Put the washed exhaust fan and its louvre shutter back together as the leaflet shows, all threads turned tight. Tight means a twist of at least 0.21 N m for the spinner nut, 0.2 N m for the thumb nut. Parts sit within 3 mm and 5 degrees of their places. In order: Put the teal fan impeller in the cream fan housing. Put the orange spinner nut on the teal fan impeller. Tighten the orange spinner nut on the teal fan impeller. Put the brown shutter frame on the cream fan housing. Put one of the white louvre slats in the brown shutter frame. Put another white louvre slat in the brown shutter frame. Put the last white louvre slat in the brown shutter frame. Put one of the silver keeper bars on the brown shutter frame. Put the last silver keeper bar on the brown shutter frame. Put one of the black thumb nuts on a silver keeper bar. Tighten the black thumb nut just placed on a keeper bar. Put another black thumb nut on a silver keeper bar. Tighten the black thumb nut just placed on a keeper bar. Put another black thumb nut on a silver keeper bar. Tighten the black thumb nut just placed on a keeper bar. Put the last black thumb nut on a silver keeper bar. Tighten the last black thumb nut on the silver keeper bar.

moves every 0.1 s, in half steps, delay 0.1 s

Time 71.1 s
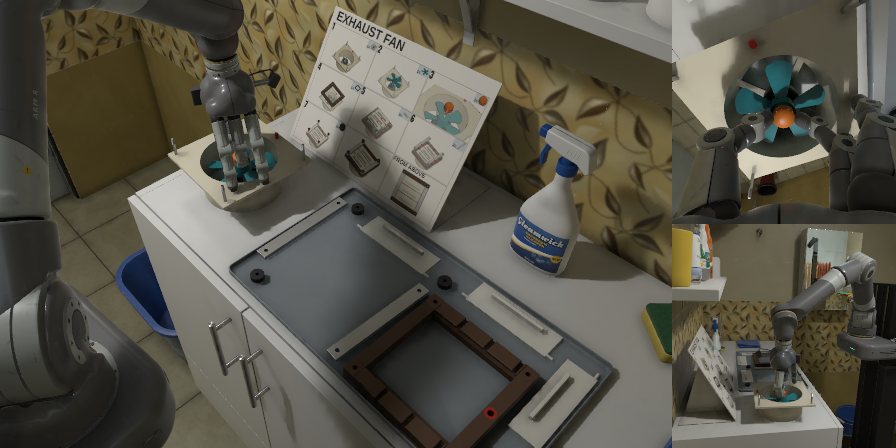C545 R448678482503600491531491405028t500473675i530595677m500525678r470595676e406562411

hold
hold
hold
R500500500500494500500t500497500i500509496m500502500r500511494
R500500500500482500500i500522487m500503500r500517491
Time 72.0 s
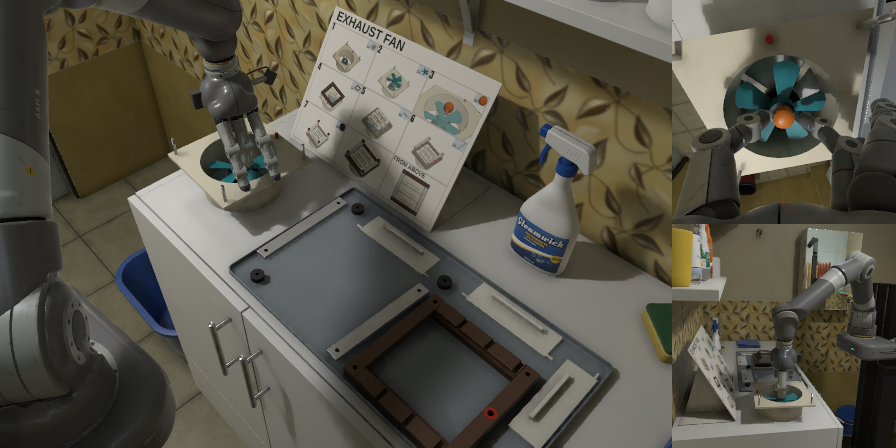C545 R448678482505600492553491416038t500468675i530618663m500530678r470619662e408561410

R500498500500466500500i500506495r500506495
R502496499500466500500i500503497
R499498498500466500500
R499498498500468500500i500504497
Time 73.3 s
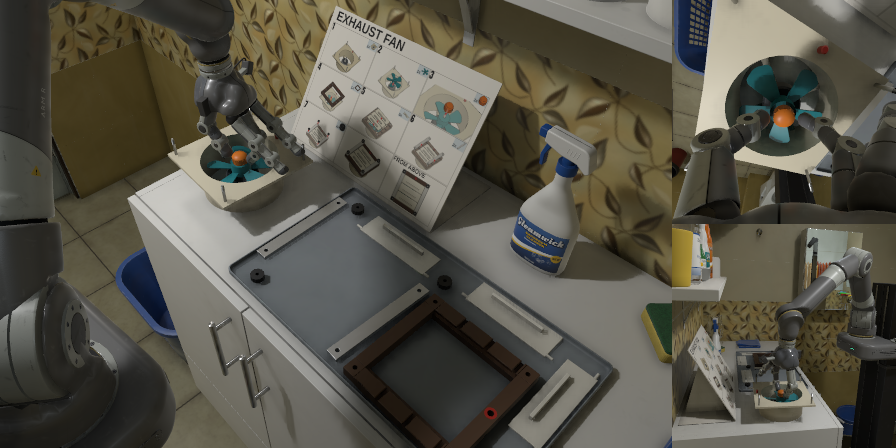C545 R448678482508600496588491454038t500468675i530624657m500530678r470625657e411557407

R502502499500502500500t500503500m500496500
Rt500504500
Rm500496500
Rt500504500m500496500
Rt500504500m500496500
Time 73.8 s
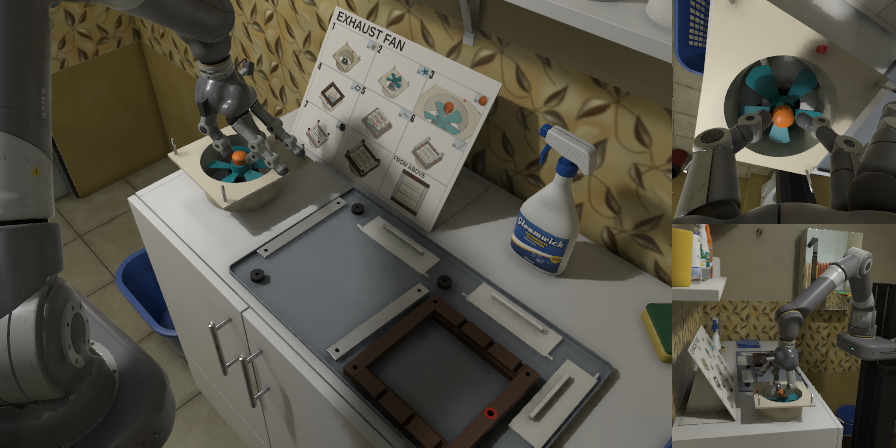C545 R448678482508600495588490453032t500471675i530624657m500526678r470625657e411557407

Rm500496500
Rt500499500m500496500
Rt500507498i500498502m500488496r500499501
Rt500516495i500494505m500475490r500495504
Rt500524491i500493506m500466484r500491507
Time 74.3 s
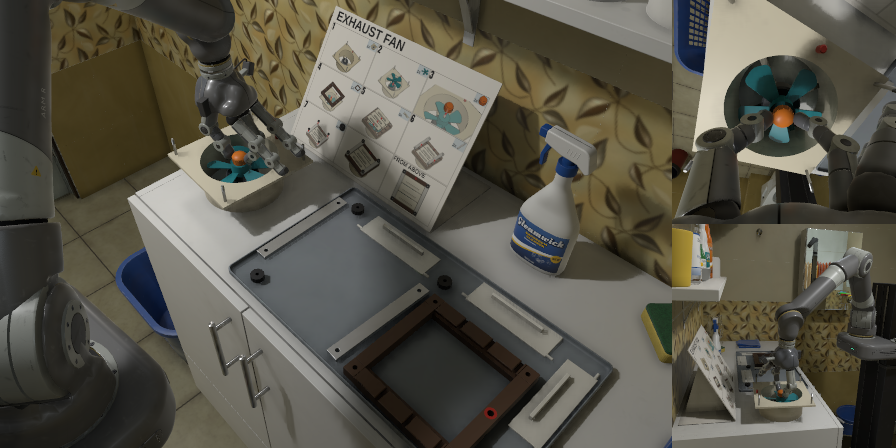C545 R448678482508600495588490453024t500474675i530623659m500522678r470623658e411557407

Ri500493506r500492507
R499504498t500523491i500492506m500466484r500492506
R500506500500502500500i500492506r500492506
R500504500500514500500i500492506r500492506
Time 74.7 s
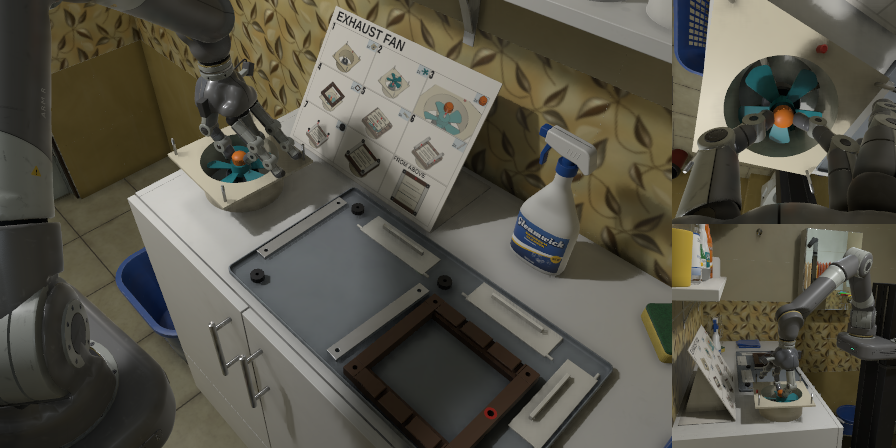C545 R448678482509600496588490453023t500476675i530615665m500522677r470614666e411557407

R500504500500526500500i500492505r500492505
R500504500500532500500
R500504500500534500500i500497502r500498501
R500504500500534500500i500496502r500496502
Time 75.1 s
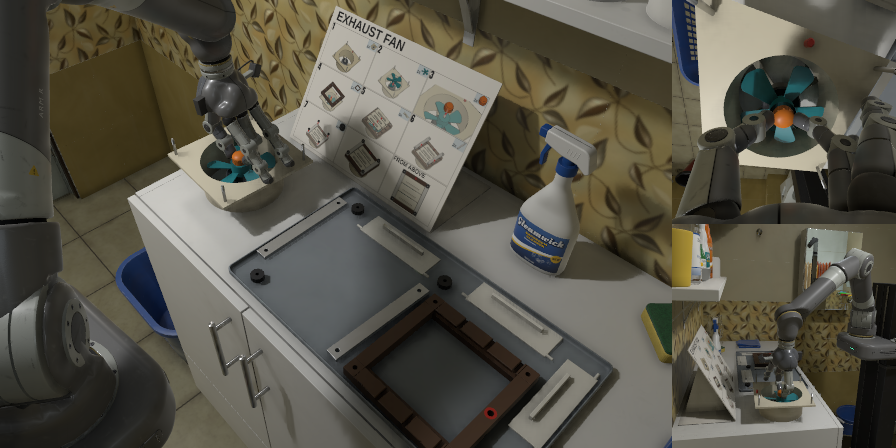C545 R448678482508600494575490435023t500476675i530606671m500522677r470605672e409559409

R500504500500534500500i500496502r500495503
R500504500500534500500i500497501
R500504500500534500500i500497501r500496502
R500504500500534500500i500496502
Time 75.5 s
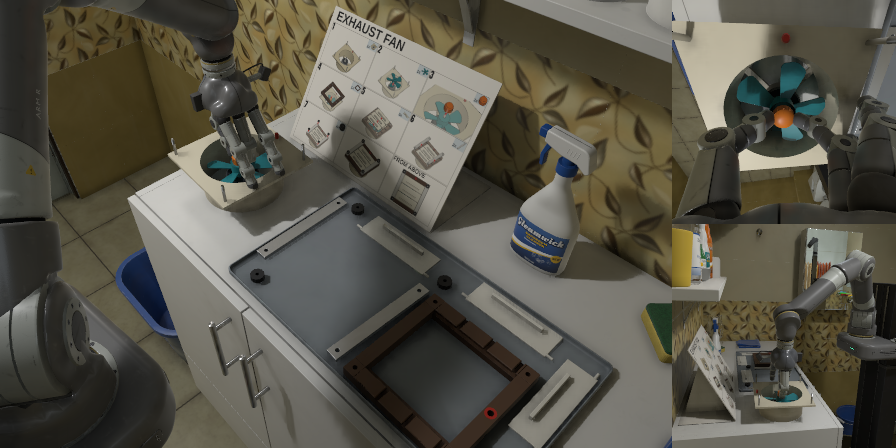C545 R448678482506600492556490418023t500476675i530602673m500522677r470600674e408561410

R502504499500534500500i500495503
R502504499501534502500i500495502r500498500
R502504499501532502500
R500504500500520500500r500497501
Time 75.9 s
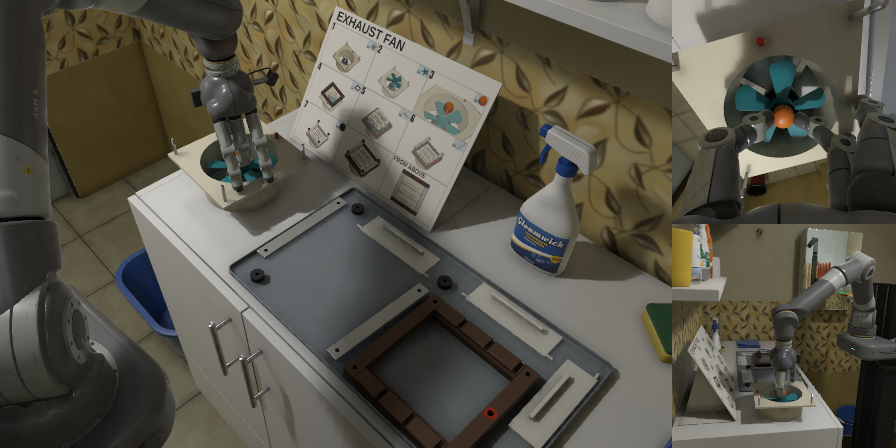C545 R448678482503600491534491406023t500476675i530596676m500522677r470597675e406562411

R500504500
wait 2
Rt500511496m500482493
Rt500499500m500499500
Rt500498500m500501500r500501500
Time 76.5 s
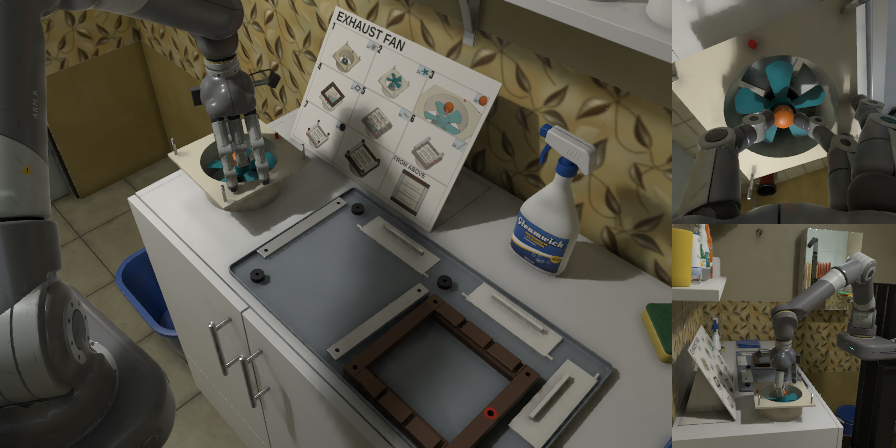C545 R448678482503600491531490406023t500476675i530595676m500522677r470596676e406562411

Rt500497500m500502500
Rt500497500m500503500
Rt500497500
Rt500497500m500502500
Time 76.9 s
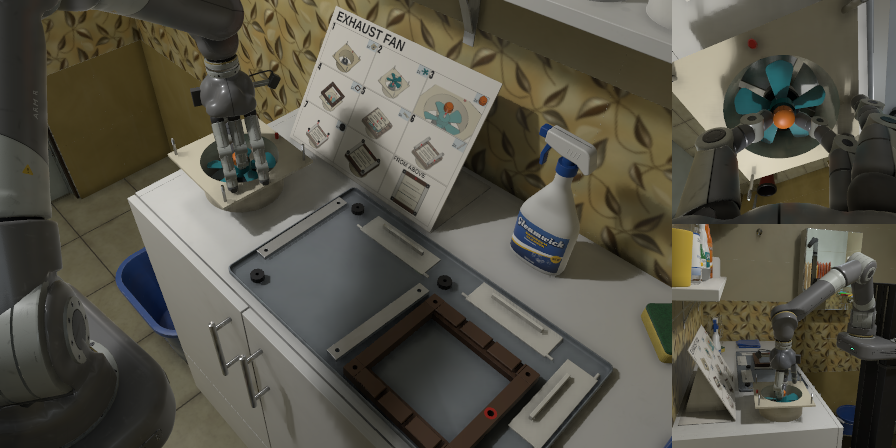C545 R448679482503600491531490405031t500472675i530595676m500526678r470597676e406562411

hold
R502500499500494500500t500497500i500512494m500503500r500511494
R502498499500484500500i500520489m500503500r500516490
R500498500501474502500i500520488r500516490
R497498500501470502500i500516489r500516489
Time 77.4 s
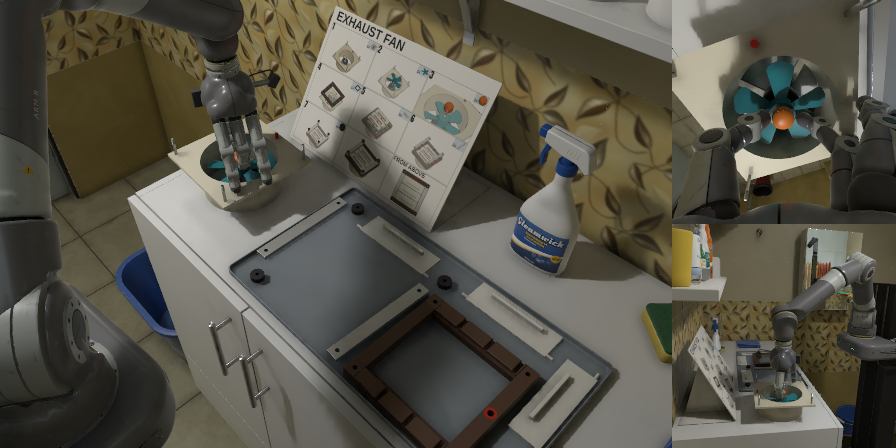C545 R448679482504600491536490407036t500469675i530605671m500528678r470605672e407562411

R499498498500468500500i500511491m500501500r500512491
R500498500500466500500i500508493r500510492
R500498500500466500500r500506495
R502496499500466500500
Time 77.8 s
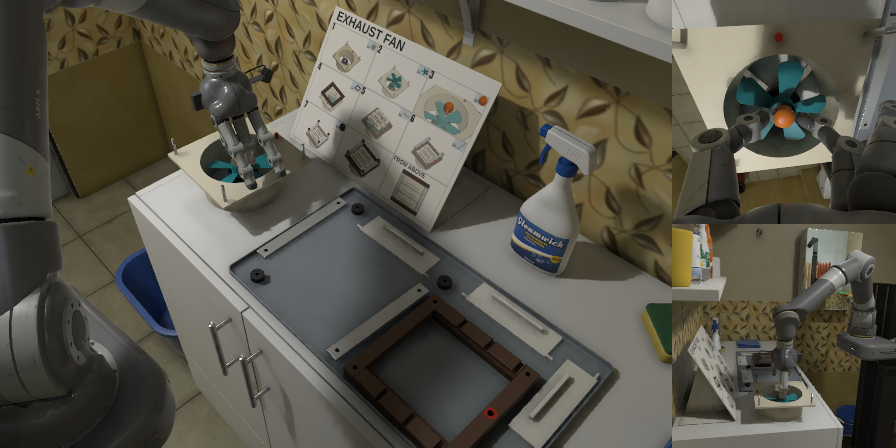C545 R448678482505600492558491419038t500468675i530622659m500530678r470621660e408560410

R499498498500468500500
R499498498500468500500i500501499
R500498500500468500500
R500498500500472500500
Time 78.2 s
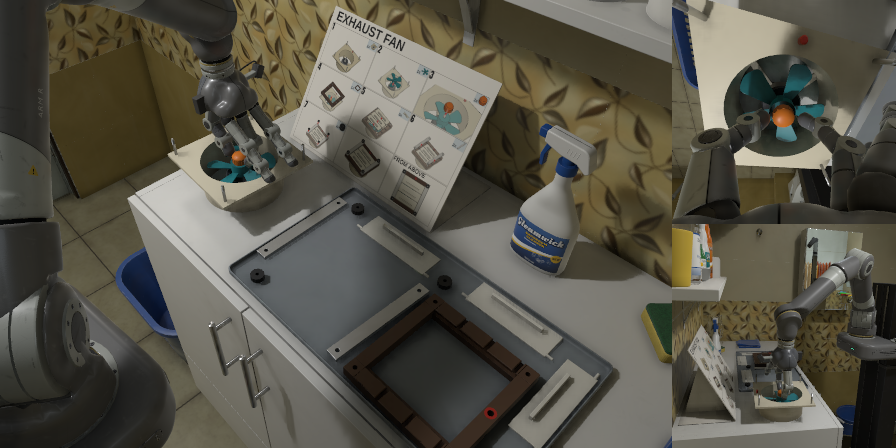C545 R448678482507600494579491439038t500468675i530624657m500530678r470624657e410558408

R500498500500478500500
R500498500500484500500
R500500500500490500500
hold
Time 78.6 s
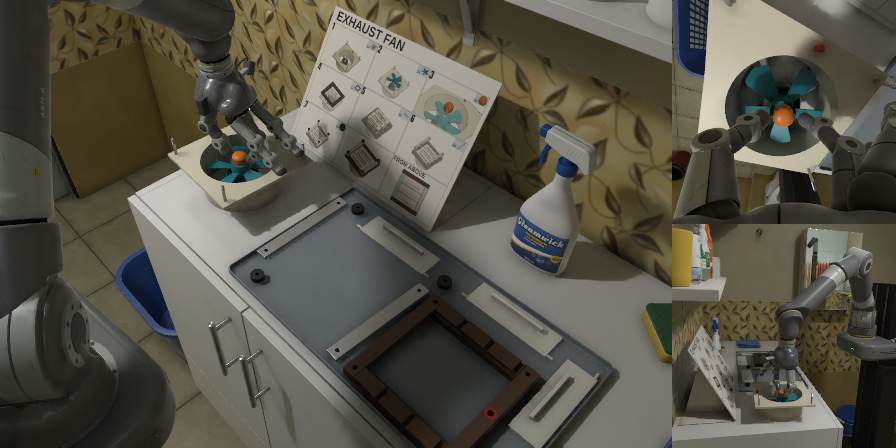C545 R448677482508600495587491452038t500468675i530625657m500530678r470624657e411557407

hold
hold
R500502497t500503500m500496500
Rt500504500m500495500
R500502500500498500500
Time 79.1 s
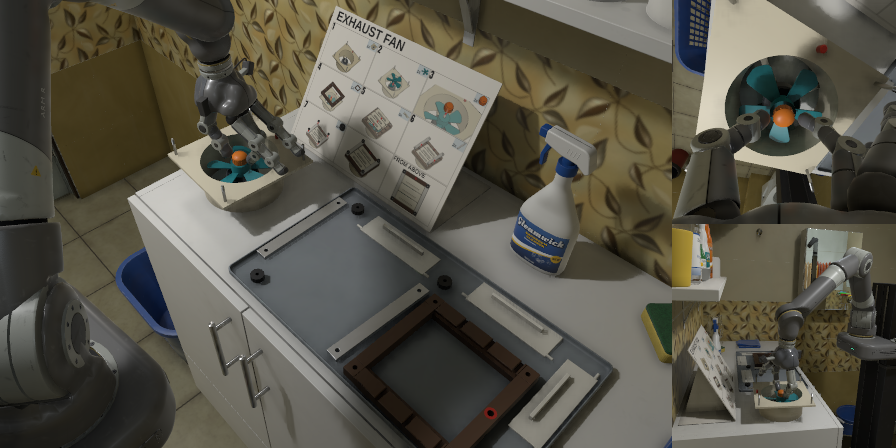C545 R448678482508600495588491453036t500469675i530625657m500528678r470624657e411557407

Rt500504500m500495500
Rt500504500m500495500
Rt500504501m500495500
Rt500499500m500499499
Rt500507498i500497503m500486495r500497503
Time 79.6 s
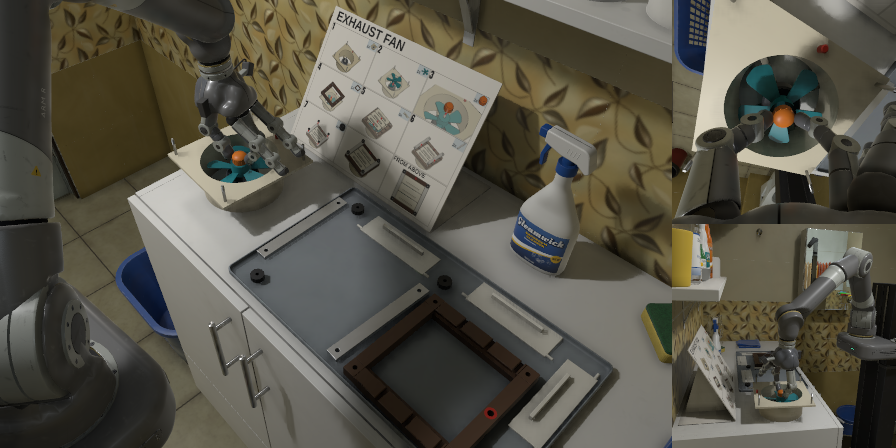C545 R448678482508600496588491454027t500474676i530625657m500524678r470624657e411557407

Rt500516493i500494505m500473488r500493506
Rt500523491i500493506m500465484r500493506
Ri500492506r500492506
R500502500t500522491i500492506m500466484r500492506
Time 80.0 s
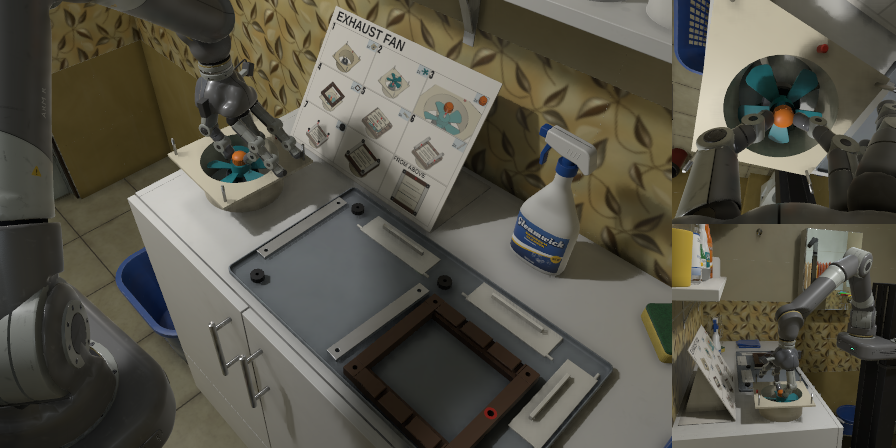C545 R448678482508600495588491454023t500475675i530618662m500522677r470617663e411557407

R500504500500502500500i500492506r500492506
R500504500500514500500i500492505r500492505
R500504500500528500500i500492505r500492505
R500502500500534500500i500492505r500493505
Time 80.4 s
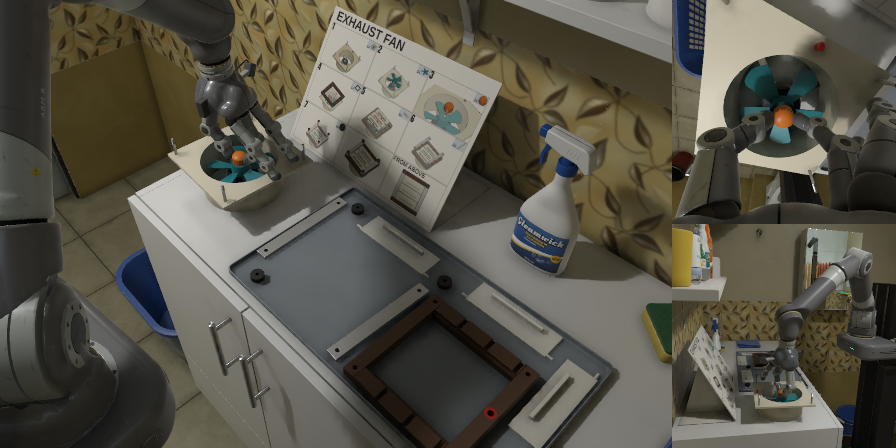C545 R448678482508600495583491444023t500476675i530608669m500522677r470607670e410558408

R501502502500534500500i500492505r500492505
R501502502500534500500i500492505r500495503
R500502500500534500500i500492504r500501499
R500502500499534498500r500501499
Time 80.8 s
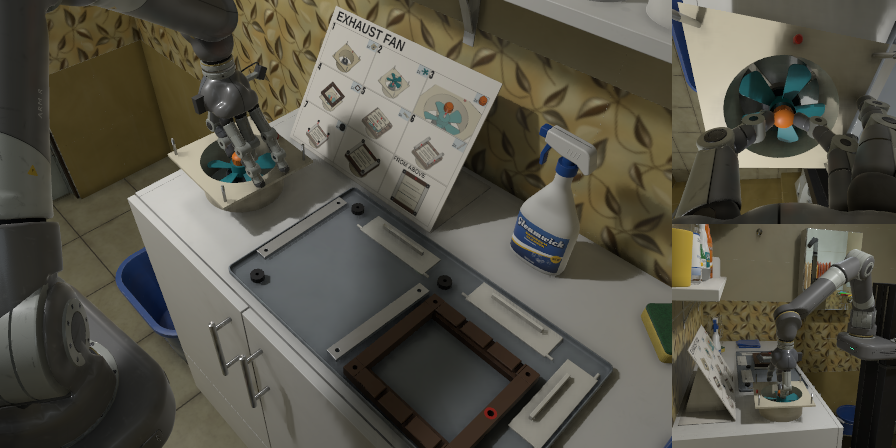C545 R448678482506600493568491428023t500476675i530600674m500522677r470601674e409559409

R501502502500534500500r500499500
R503502500500534500500i500497501
R503500500500534500500r500497501
R504500502500536500500r500496502
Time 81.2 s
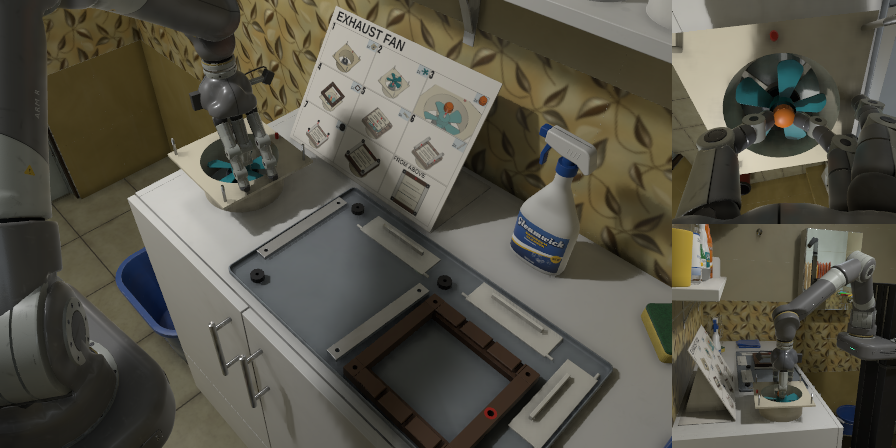C545 R447679482504600491546490412022t500476674i530595676m500522677r470600674e407561411

R504500502500534500500
R504500502502522499500t500520492r500496502
hold
R506500501500502500500
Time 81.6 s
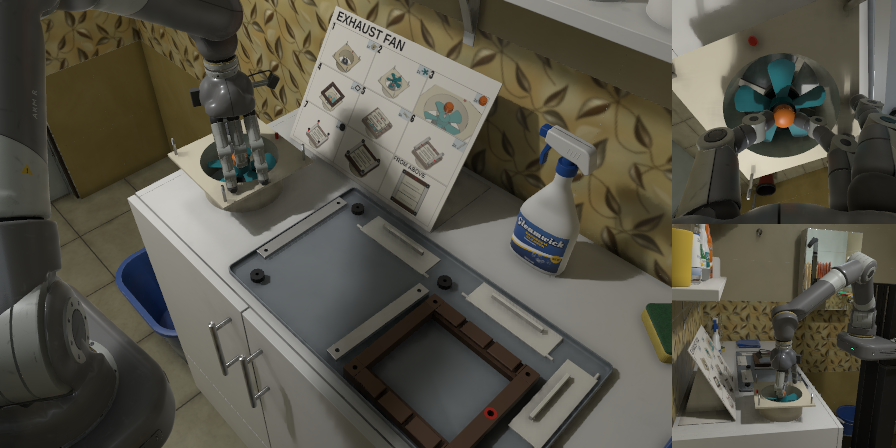C545 R447679482503600491532491406022t500476674i530594676m500522677r470597676e406562411

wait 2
Rt500515495m500473489
Rt500505498m500491497
Rt500499500m500501500r500501500
Rt500498500m500502500r500501500
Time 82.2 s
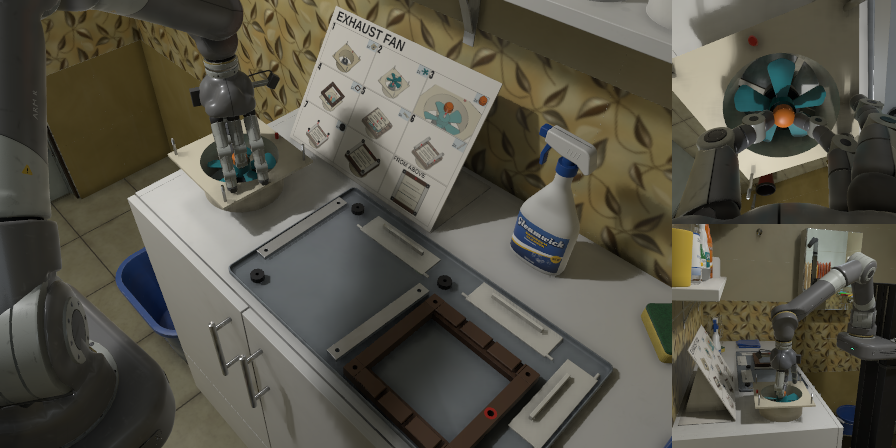C545 R447679482503600491532490406024t500476674i530594676m500523678r470596676e406562411

Rt500497500m500503500r500500499
Rr500499500
R502500499t500498500
hold
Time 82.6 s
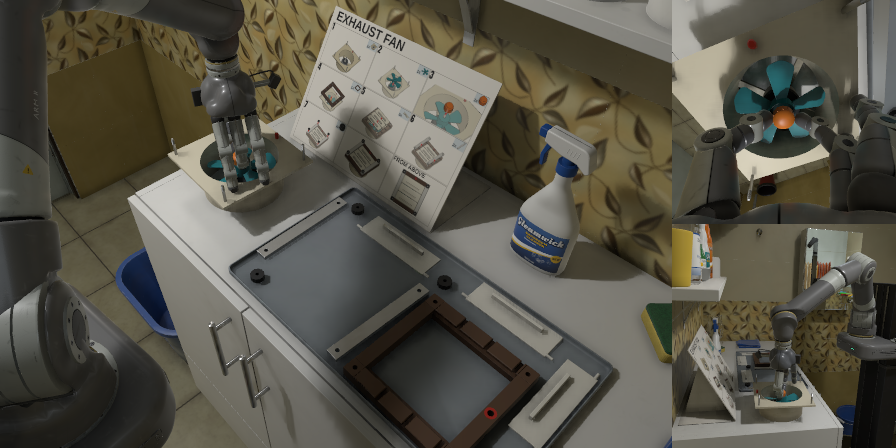C545 R448679482503600491531490405030t500472675i530594676m500526678r470596676e406563411

R500500500500498500500t500498500m500502500
R500500500500490500500
R500498500500478500500t500500499
R499498498501470502500t500501500
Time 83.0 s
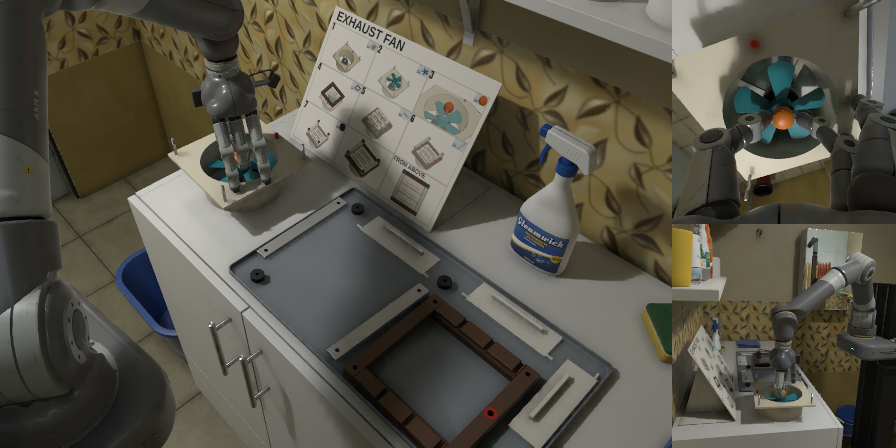C545 R448679482504600491539490408033t500471675i530594676m500527678r470596676e407562411

R499498498501468502500t500500501i500506497m500501500r500505498
R500498500502468499500t500498501i500515492m500502500r500515492
R500498500500466500500i500519490r500517490
R499498498500466500500i500519488r500515490
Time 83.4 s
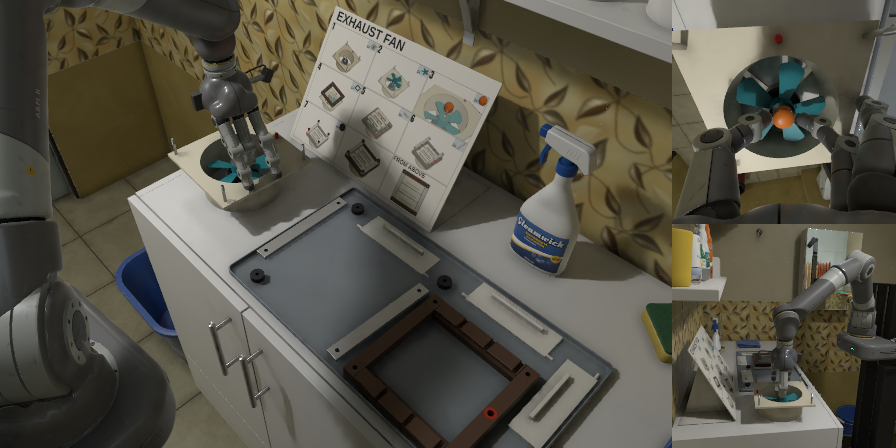C545 R448678482506600493561491421035t500470675i530607670m500529678r470608670e408560410

R502498499500468500500t500498500i500514490r500513490
R499498498500468500500i500511492m500501500r500511491
R500498500500468500500t500498501i500508494r500509493
R499498498500470500500
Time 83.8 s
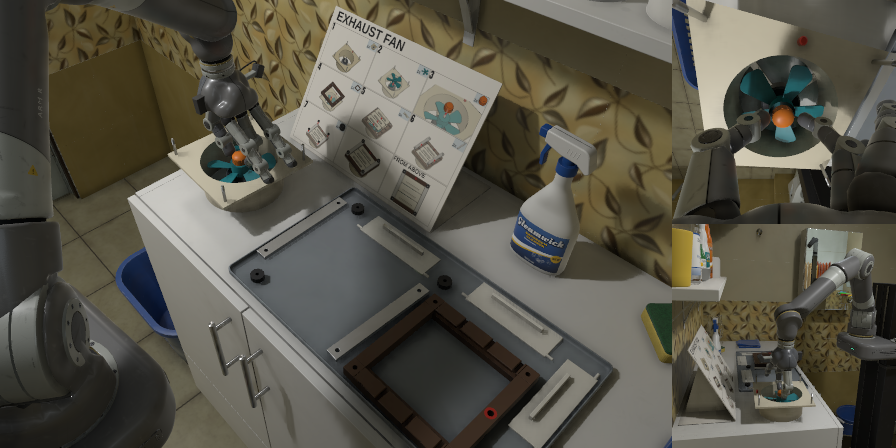C545 R448678482508600494579491439038t500469675i530623659m500530678r470622659e410558408

R500498500500474500500i500502498
R500498500500480500500
R500498500500486500500
Ri500503497
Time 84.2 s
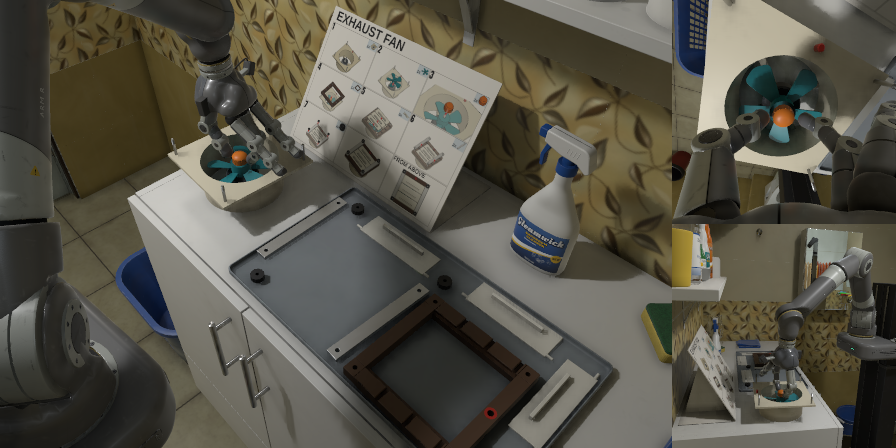C545 R448677482508600496588490453039t500468676i530622660m500530678r470624657e411557407

R499500498500498500500r500500499
hold
R500500500r500501499
hold
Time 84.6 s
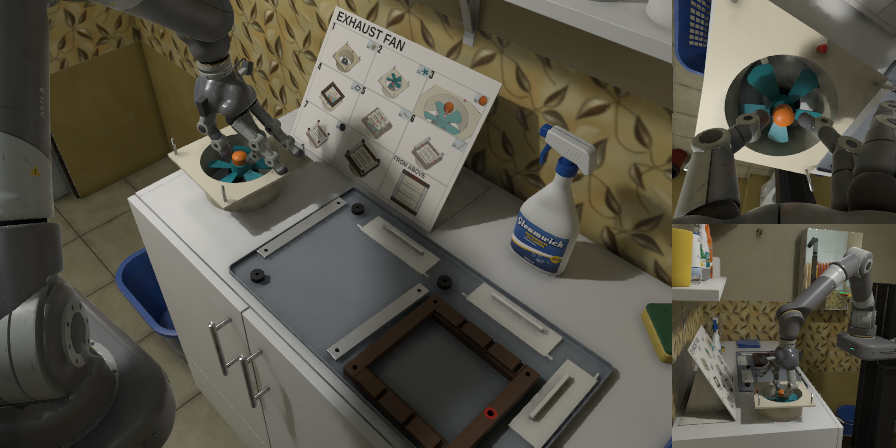C545 R448678482509600496588490454039t500467676i530622660m500530678r470624657e411556407

R500502500i500504496
R500504500t500505500i500503497m500496500
hold
Rt500505500m500496500
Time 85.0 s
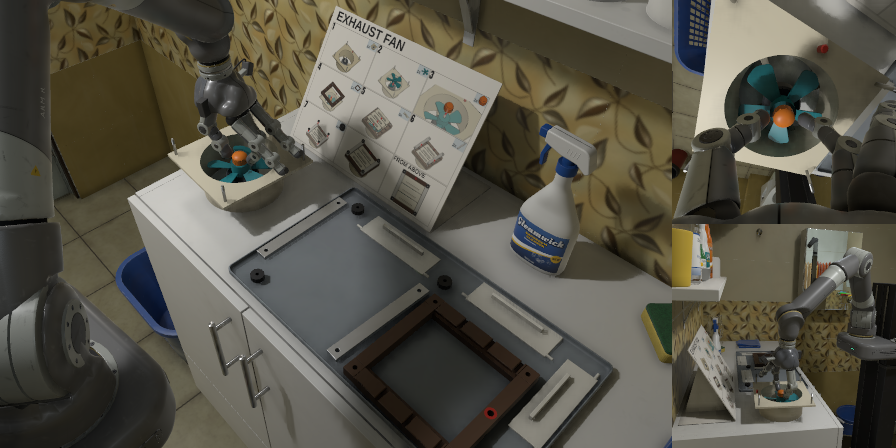C545 R448678482509600496588490453034t500470676i530621660m500528678r470625657e411557407

Rt500505500m500496500
Rt500505500m500496500
Rt500505500m500496500
Rt500501500m500499500
Rt500509497i500502498m500487496r500496503
